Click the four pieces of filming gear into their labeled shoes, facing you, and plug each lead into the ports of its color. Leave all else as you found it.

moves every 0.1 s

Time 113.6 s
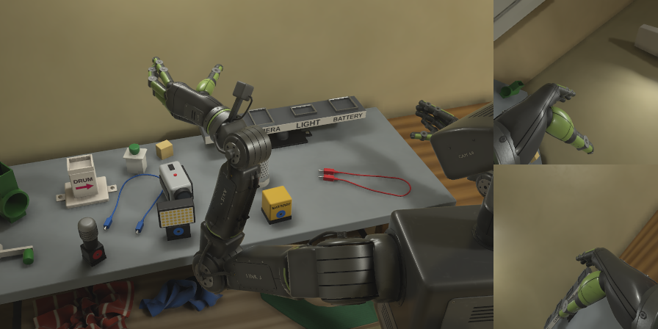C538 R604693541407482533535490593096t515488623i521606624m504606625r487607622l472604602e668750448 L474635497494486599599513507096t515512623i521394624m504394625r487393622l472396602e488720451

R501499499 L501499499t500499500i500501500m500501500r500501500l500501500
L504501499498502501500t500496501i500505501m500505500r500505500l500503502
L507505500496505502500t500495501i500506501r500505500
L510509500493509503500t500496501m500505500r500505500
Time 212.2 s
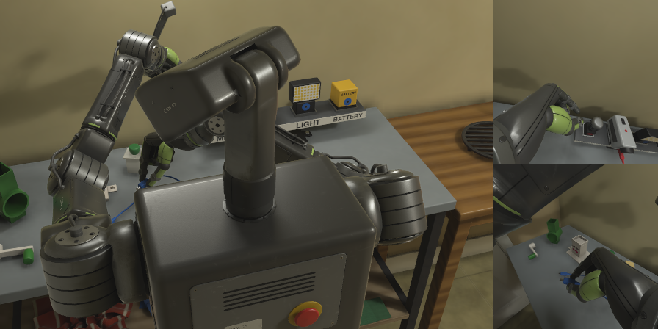C538 R448695492457583464432496573002t516532624i517553626m507545563r490542556l478542551e553691475 L466668555563569536560488421000t515464624i516442625m506456574r490460566l478461560e426667452

R508482497500519500500
R507484497500519500500
R506487497500515500500
R505491497500511500500t502513497i501486495
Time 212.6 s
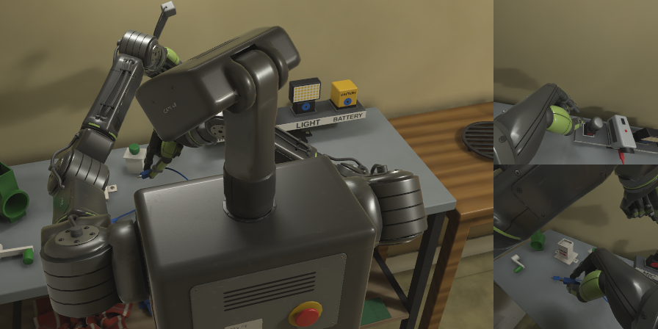C538 R451690491449582475451496587002t516532624i518554626m507545563r490543556l478542551e553692475 L466668555563569536560488421000t515464624i516442625m506456574r490460566l478461560e426667452

R502495498500506500500t502508498i500491497
Rt502507498i500492497
R500499499m500499501r500500501l500499501
Rm500499502
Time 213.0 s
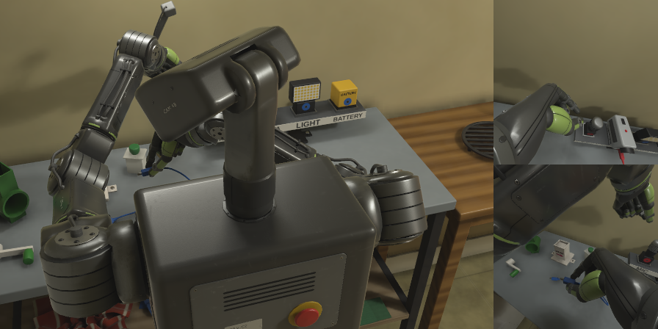C538 R452688491448583479458496591003t517531625i516554626m507545563r490543556l478542551e552692475 L466668555563569536560488421000t515464624i516442625m506456574r490460566l478461560e426667452

Rr500500501
hold
hold
R499499498
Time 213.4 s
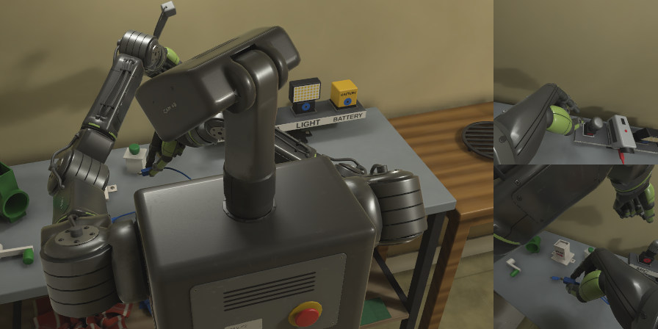C538 R452688491448583479458496591003t517531624i516554626m507544565r490542557l478541552e552692475 L466668555563569536560488421000t515464624i516442625m506456574r490460566l478461560e426667452

hold
hold
hold
hold
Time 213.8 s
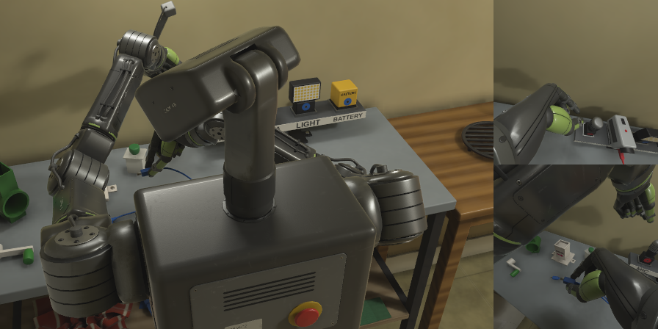C538 R451688491448583479458496591003t517531624i516554626m507544565r490542557l478541552e552692475 L466668555563569536560488421000t515464624i516442625m506456574r490460566l478461560e426667452

hold
hold
hold
hold
